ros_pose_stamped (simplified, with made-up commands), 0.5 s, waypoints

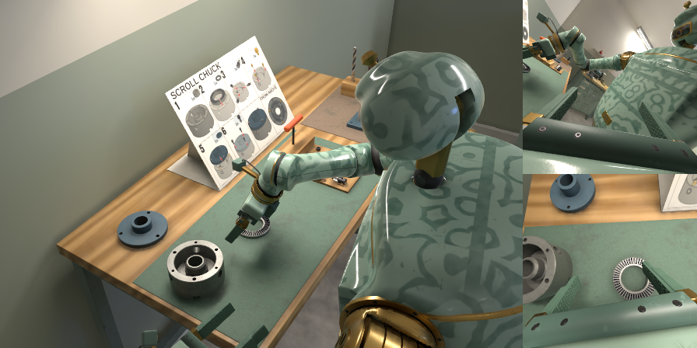R 465 -223 56, 51 2 -86, 5 -100 1, 110. L 300 109 175, -41 -89 21, -75 46 47, 110. Base. Camera 51 568 897, 32 -72 -62, -92 -39 -2
right_pose: {position: {x: 0.4647, y: -0.2231, z: 0.0565}, orientation: {x: -0.965, y: -0.023, z: -0.262, w: 0.002}}
right_gripper: {position: 0.1100}
left_pose: {position: {x: 0.3002, y: 0.1094, z: 0.1750}, orientation: {x: 0.458, y: -0.427, z: 0.242, w: 0.741}}
left_gripper: {position: 0.1100}
base: {forward: 0.0000, left: 0.0000, turn_left: 0.000}

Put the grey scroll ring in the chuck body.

right_pose: {position: {x: 0.4541, y: -0.2654, z: 0.0286}, orientation: {x: -0.956, y: -0.133, z: -0.257, w: 0.038}}
left_pose: {position: {x: 0.3004, y: 0.1092, z: 0.1748}, orientation: {x: 0.458, y: -0.427, z: 0.242, w: 0.741}}
base: {forward: -0.0001, left: -0.0001, turn_left: 0.000}
